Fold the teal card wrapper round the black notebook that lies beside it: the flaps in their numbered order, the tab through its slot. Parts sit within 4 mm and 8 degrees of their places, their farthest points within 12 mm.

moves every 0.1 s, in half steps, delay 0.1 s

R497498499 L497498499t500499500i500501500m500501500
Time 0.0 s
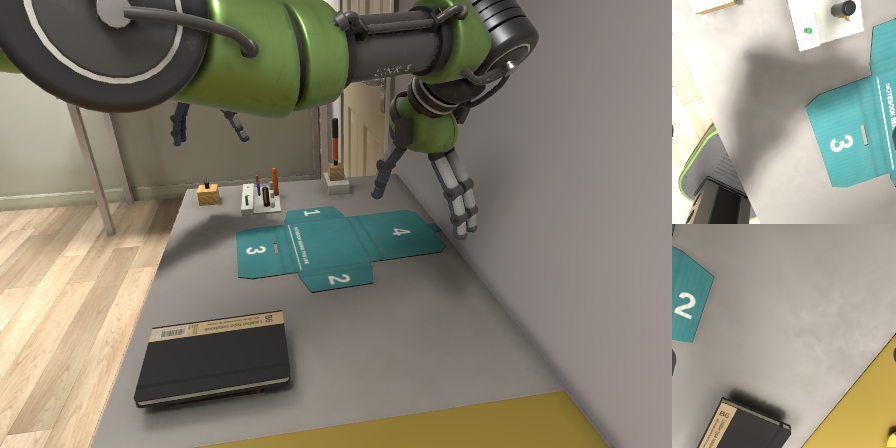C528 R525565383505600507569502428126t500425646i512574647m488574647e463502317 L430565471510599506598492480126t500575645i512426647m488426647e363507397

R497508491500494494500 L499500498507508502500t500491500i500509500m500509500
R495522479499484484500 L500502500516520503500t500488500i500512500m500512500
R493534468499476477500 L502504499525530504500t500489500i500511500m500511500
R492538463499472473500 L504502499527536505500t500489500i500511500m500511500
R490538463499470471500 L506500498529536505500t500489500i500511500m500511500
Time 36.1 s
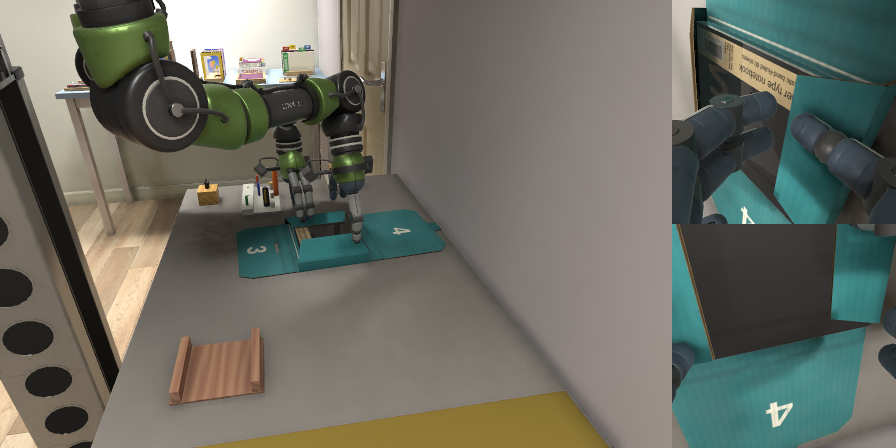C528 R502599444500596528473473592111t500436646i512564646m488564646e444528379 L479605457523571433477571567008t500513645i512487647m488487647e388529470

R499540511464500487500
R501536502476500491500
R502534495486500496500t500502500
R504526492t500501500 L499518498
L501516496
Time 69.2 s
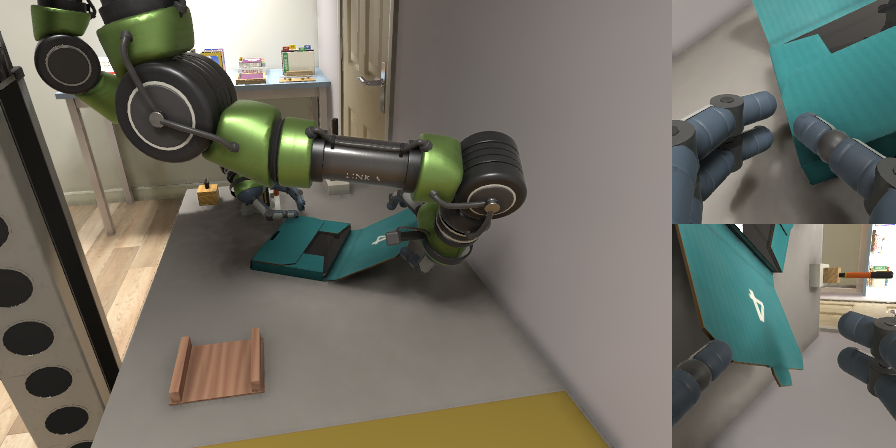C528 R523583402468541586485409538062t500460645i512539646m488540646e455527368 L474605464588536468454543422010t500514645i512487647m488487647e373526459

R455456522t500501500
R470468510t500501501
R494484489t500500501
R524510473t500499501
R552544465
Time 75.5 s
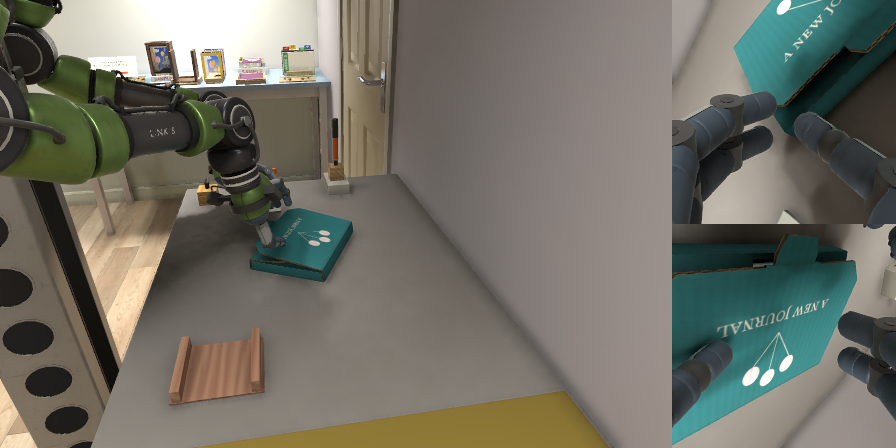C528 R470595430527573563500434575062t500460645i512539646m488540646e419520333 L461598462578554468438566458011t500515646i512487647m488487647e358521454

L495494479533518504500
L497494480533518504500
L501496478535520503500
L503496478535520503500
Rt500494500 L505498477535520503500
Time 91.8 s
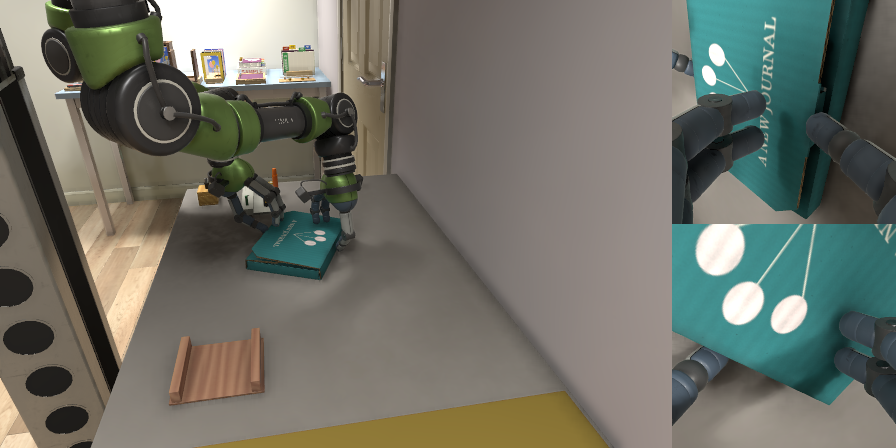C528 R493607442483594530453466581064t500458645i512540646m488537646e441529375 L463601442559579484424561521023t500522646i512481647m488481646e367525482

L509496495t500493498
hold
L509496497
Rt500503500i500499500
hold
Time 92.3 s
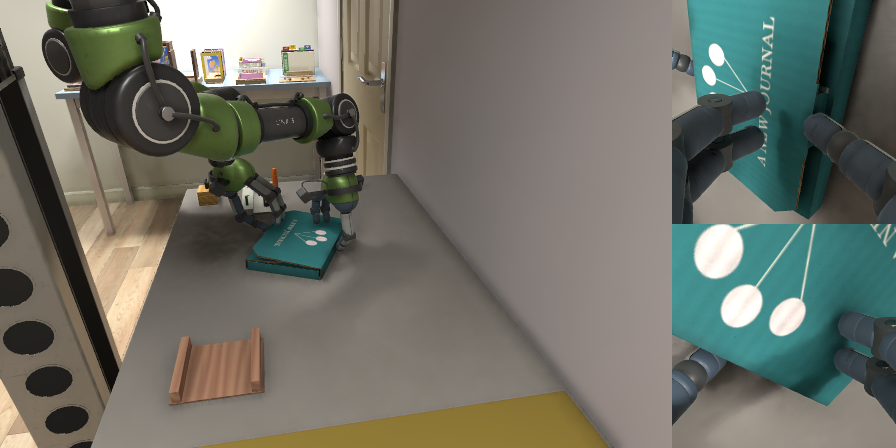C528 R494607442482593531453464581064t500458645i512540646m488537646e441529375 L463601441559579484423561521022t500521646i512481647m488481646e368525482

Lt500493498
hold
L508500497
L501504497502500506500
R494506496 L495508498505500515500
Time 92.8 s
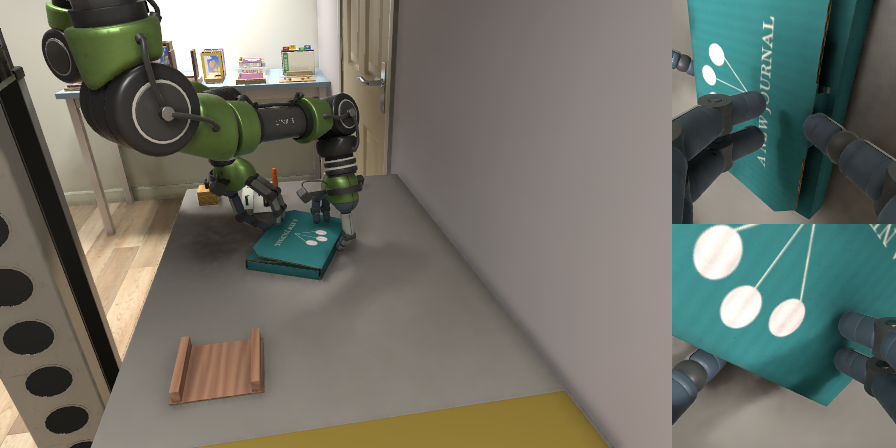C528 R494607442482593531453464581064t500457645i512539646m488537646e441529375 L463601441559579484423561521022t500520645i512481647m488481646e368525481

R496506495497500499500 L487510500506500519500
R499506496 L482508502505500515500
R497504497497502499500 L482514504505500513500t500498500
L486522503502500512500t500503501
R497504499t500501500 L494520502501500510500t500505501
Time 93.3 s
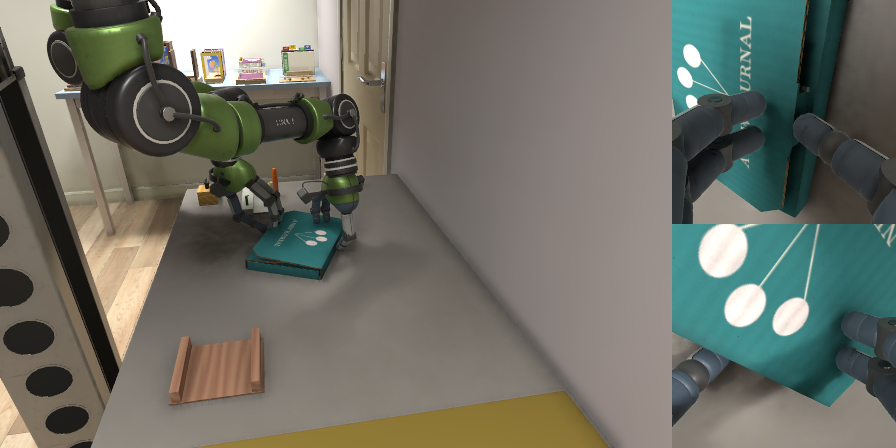C528 R494607442482594530453465581064t500459645i512541646m488539646e441529375 L461603442550586487418552523016t500514644i512481647m488481646e371526480

Lt500505501
Rm500499500
hold
hold
R499498498492502496500 L496506499497500486500
R500494500487502492500i500499500 L494510500493500473500m500500501
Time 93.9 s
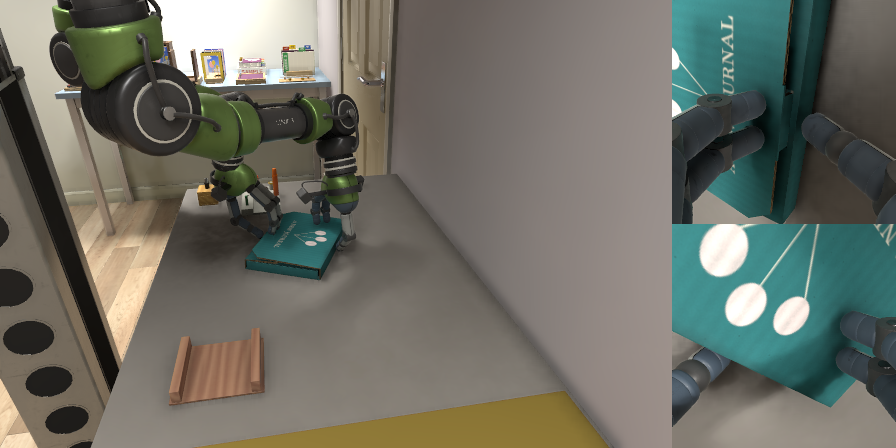C528 R494607442483594530453465581063t500460645i512541646m488539646e441529375 L460605442546588487415548523021t500519645i512481647m488481646e373527479

R499490503481502487500t500499500m500499500 L492512503491500461500
R495488504481502487500t500499500m500500501 L492508503490502459500i500501500
R495492504487500492500t500500501i500499500 L496504501492502471500
R494496502492500496500t500500501m500501500
R494498500t500501500 L503498497498500494500
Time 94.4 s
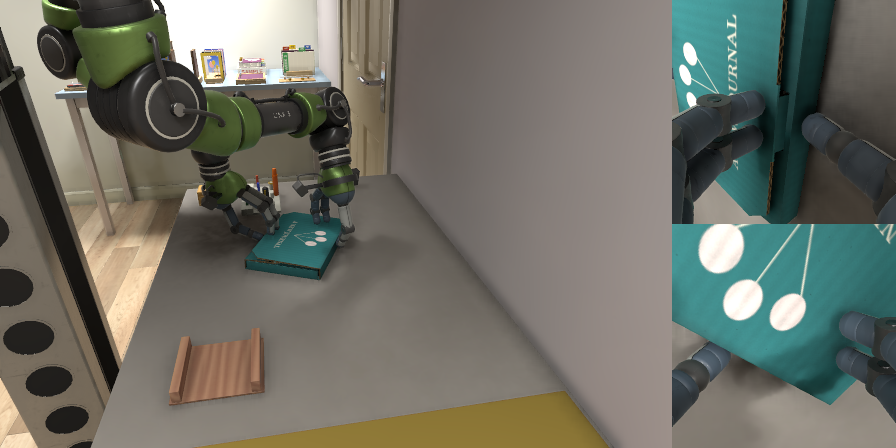C528 R494606442489598519452478585064t500459646i512540646m488539647e442528378 L459607442565574482429567520022t500519645i512481647m488480647e363524485

R492498501t500500499 L507498496m500501499
hold
hold
Rt500502500
Rt500503500
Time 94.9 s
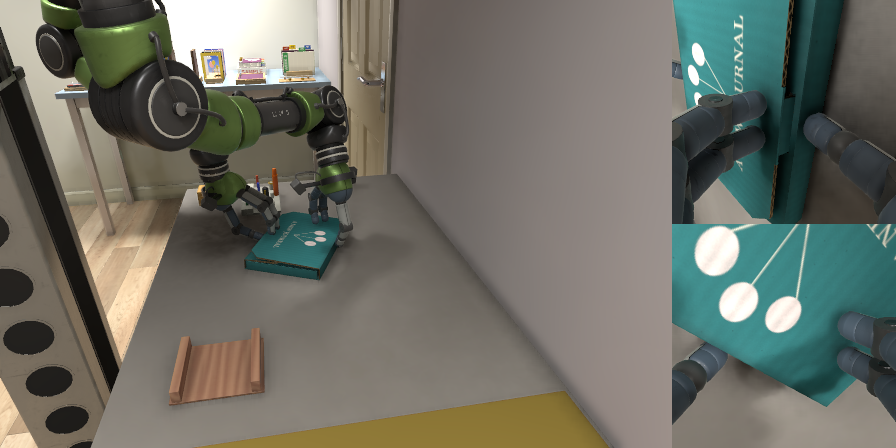C528 R493606442490598518452479585065t500457645i512539646m488539647e442528378 L460607442567572481431569519022t500520645i512481647m488482646e363523485

hold
Rt500504500i500501501
hold
R495500498t500505500
L504500499
R493500498
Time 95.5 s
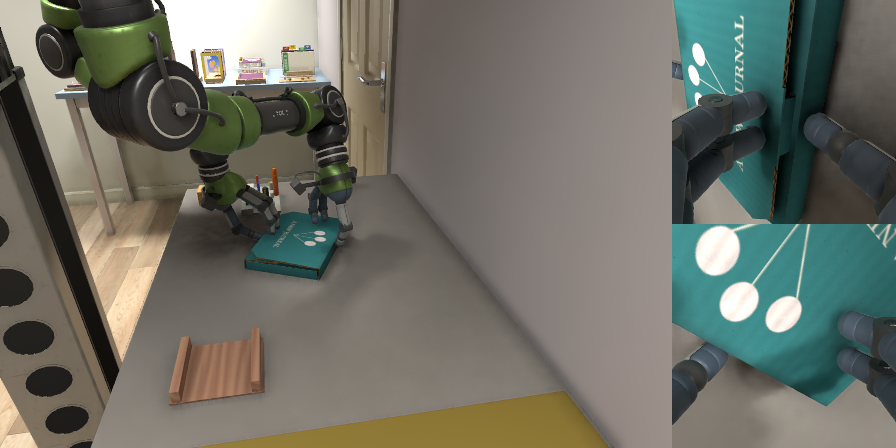C528 R493606442490598518452479585065t500458645i512540647m488539647e442528378 L460607442567572481431569519022t500521645i512481647m488482646e363523485

R494500500500502500500t500505500
hold
Lt500498500m500499500
Li500499500
Lm500499501
Rt500506500
R497500499t500506499i500500499 L503498497503500508500
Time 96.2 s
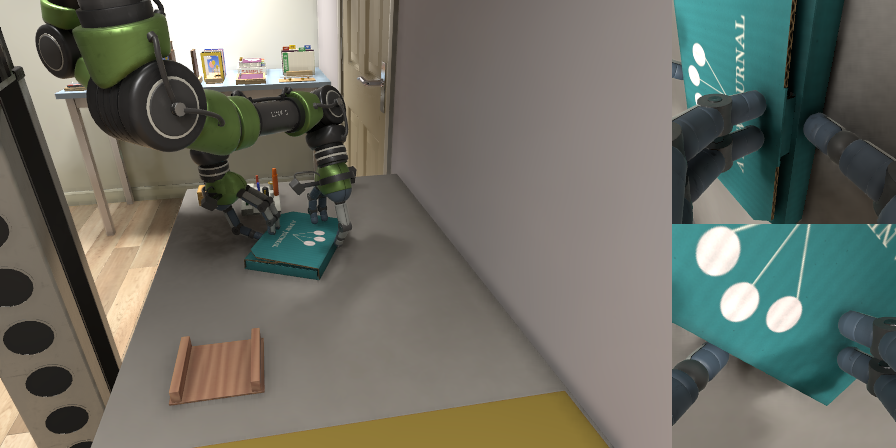C528 R492605442490598518452479585064t500458646i512540647m488539647e442528378 L460607442567572481430569519022t500520645i512481647m488481647e363523485

R499500498 L501496497505500521500
R501500497t500506499 L501492497509500533500m500501499
R501500497 L501492497512500540500t500498500
L501496497510500535500
Ri500500501 L501502497506500523500i500501500m500501500
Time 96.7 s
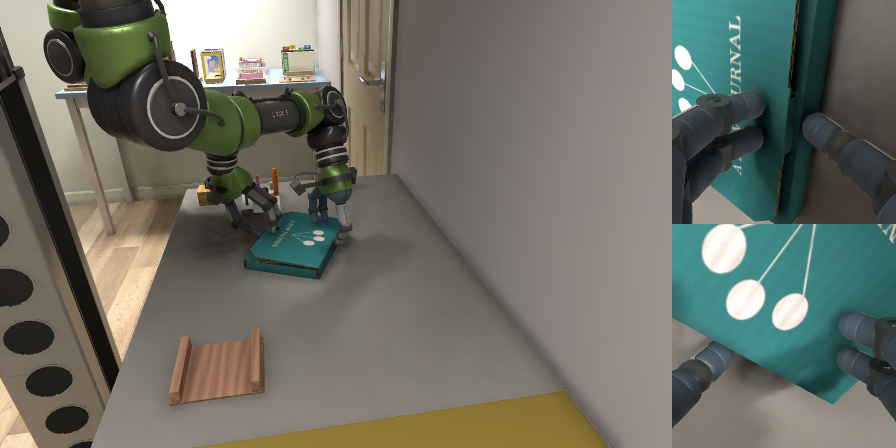C528 R493606442490598518452479585061t500462645i512540646m488539647e442528378 L460606442552584486419554523022t500520646i512480647m488481646e368525481

Rt500502500 L500510500
Rt500501500 L500516500
Rt500500501 L499516498
L499514498
Lt500501500
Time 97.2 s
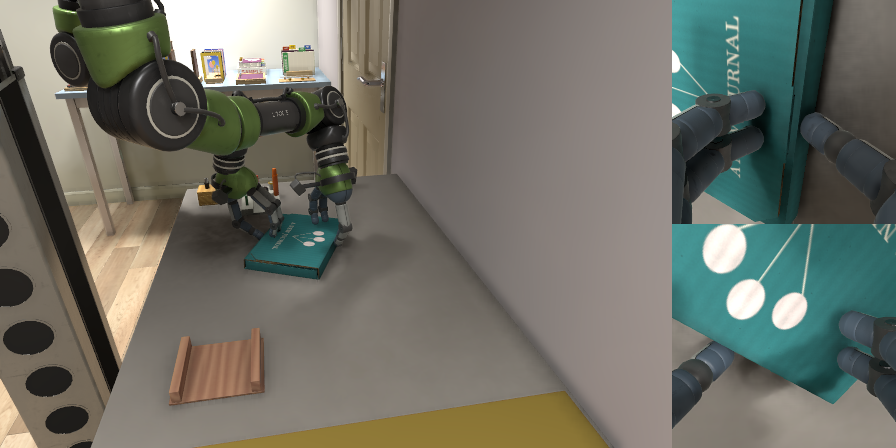C528 R493606442490598518452479585062t500461646i512540647m488539647e442528378 L460607442547587487416549523021t500519646i512480646m488481646e373527479

Rt500501500
Rt500500499 Li500502501
Lt500501500
R503496497t500491500i500507500m500508500 L497504499t500511500i500492501m500492501
R513492495t500484500i500513500m500513500 L494488500t500517500i500486501m500485501
R515484489505502502500t500485500 L486468503499500496500t500512500i500484501m500484501
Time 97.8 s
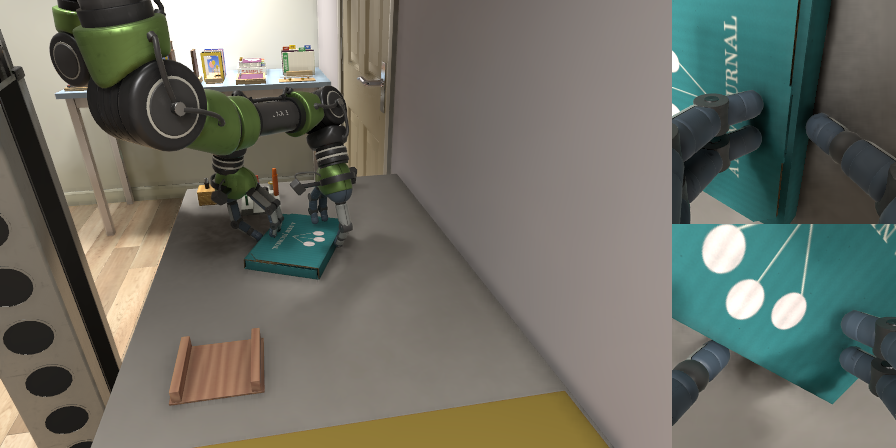C528 R493606442490598518452479585070t500456646i512543647m488543647e442528378 L460607442547587487416549523030t500525646i512477647m488477647e373527479

R511478482513504506500t500493500 L477446506495500480500t500505500i500491500m500492500
R497472472520506510500 L464438512492498471500i500498500m500499500
R485466463523506513500t500501500 L458434521493498467500t500499500i500502500
R479456457525510512500 L455434530492500471500
R478444453527518512500 L454436539493500473500
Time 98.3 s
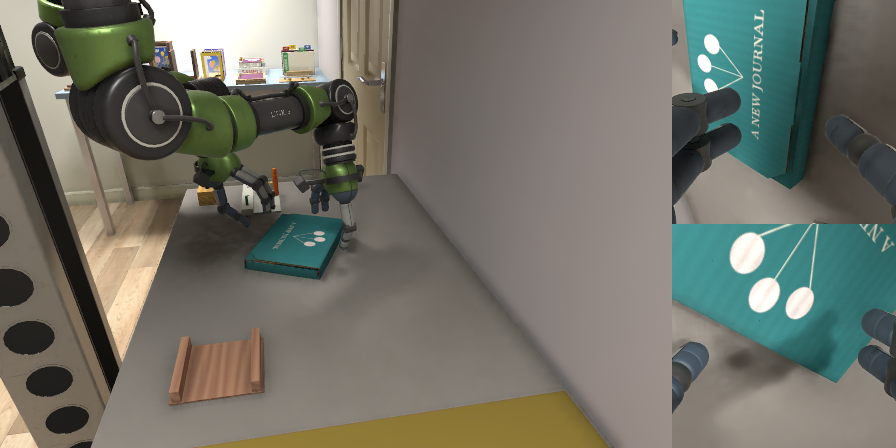C528 R494600437484594530457466584089t500446646i512553647m488552647e439529373 L454596445560579484424562521049t500533646i512467647m488467647e361523485

R474430448529524511500 L462448536495500479500
R470414445530528513500 L476468523
R472422450525524511500
R481450470
R492480488
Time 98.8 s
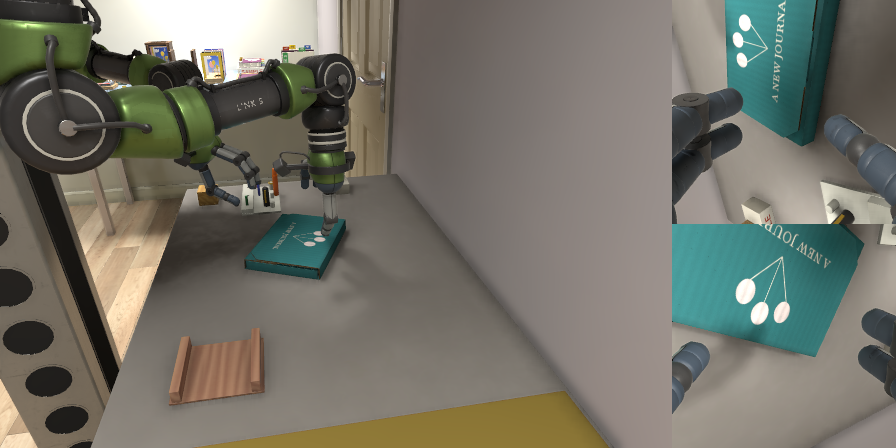C528 R488584427484585551475447581089t500446646i512553647m488552647e425528361 L449587450568571482432571519048t500533646i512468647m488468647e346515490

hold
hold
R500500500
hold
R499500496
R498500494
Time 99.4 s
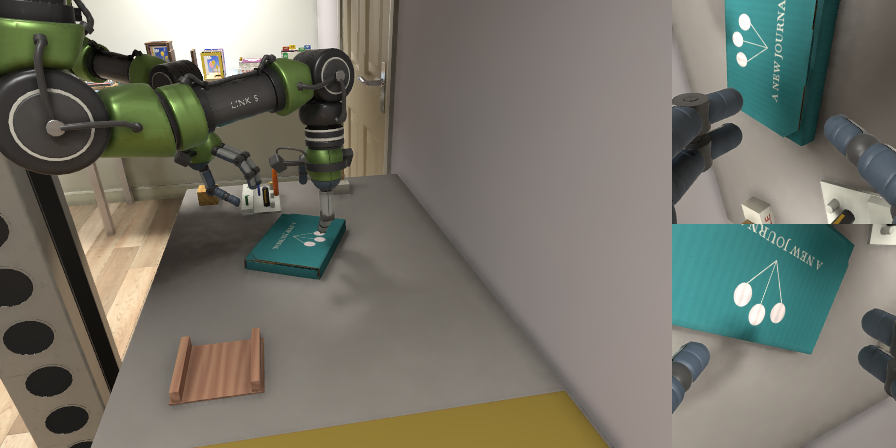C528 R487583427484584552476446580089t500446646i512553647m488552647e423527360 L449588450568571482432571519048t500533646i512468647m488468647e346515490

hold
hold
hold
hold
hold
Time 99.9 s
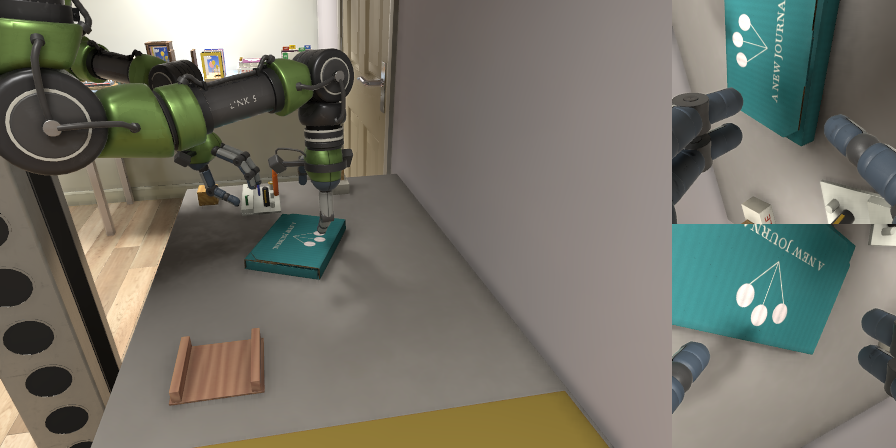C528 R487583426484584552476446580089t500446646i512553647m488552647e423527360 L449588450568571482432571519048t500533646i512468647m488468647e346515490

hold
hold
hold
hold
hold
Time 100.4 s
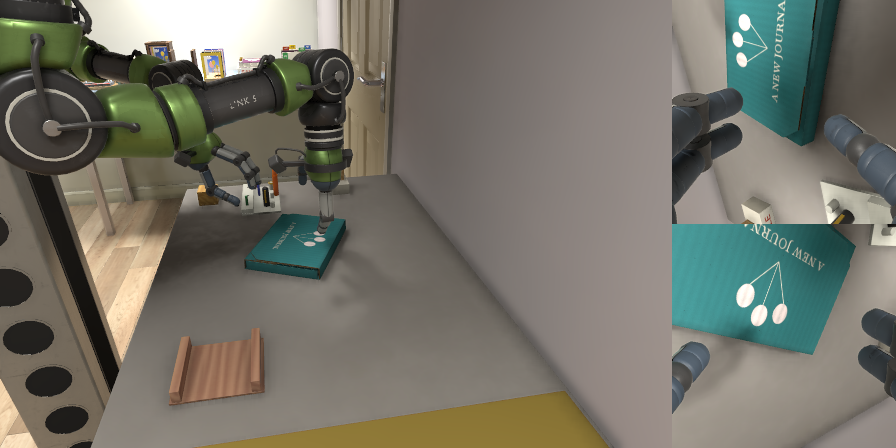C528 R487583426484584552476446580089t500446646i512553647m488552647e423527360 L449588450568571482432571519048t500533646i512468647m488468647e346515490

done
